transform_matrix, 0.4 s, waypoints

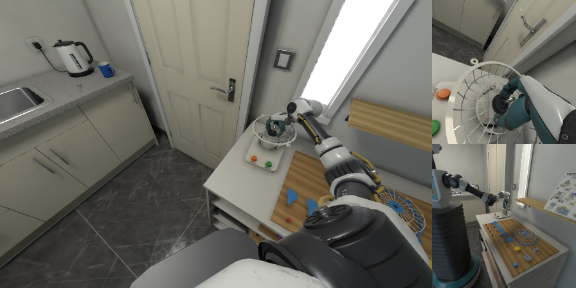R 471 -581 139, -1 -1 -100, 99 17 -1, 46, tips 15 16 124, 24 78 126, 7 77 125, -10 40 66, -21 39 60. Base. Head -26 47. Camera 70 -41 705, 60 -30 -74, -44 -90 0
matrix: -0.169 0.986 -0.010 0.471 0.986 0.169 -0.005 -0.581 -0.003 -0.011 -1.000 0.139; gripper: 0.046; thumb: 0.015 0.016 0.124; index: 0.024 0.078 0.126; middle: 0.007 0.077 0.125; ring: -0.010 0.040 0.066; little: -0.021 0.039 0.060
base: 0.000 0.000 0.000
head: -0.455 0.822

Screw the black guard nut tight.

matrix: -0.579 0.816 -0.002 0.473 0.816 0.579 0.001 -0.580 0.002 -0.001 -1.000 0.138; little: -0.021 0.040 0.059
